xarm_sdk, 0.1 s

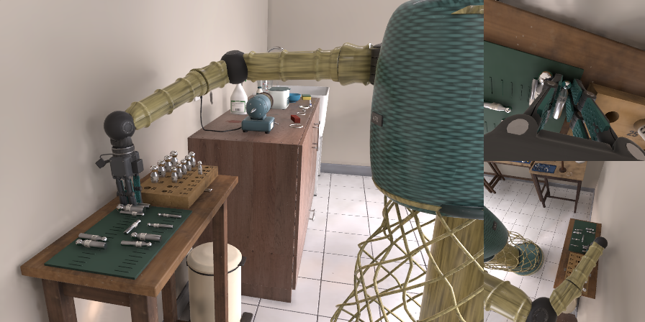R 861 -182 27, -5 2 -100, -34 -94 0, 19. Camera 631 941 510, -9 -95 -31, -100 9 0
arm.set_servo_cartesian([860.7, -181.7, 27.5, 179.8, 3.2, -20.0])
arm.set_gripper_position(143)

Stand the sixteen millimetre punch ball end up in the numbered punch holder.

arm.set_servo_cartesian([861.0, -182.0, 27.1, 179.8, 3.2, -19.9])
arm.set_gripper_position(0)
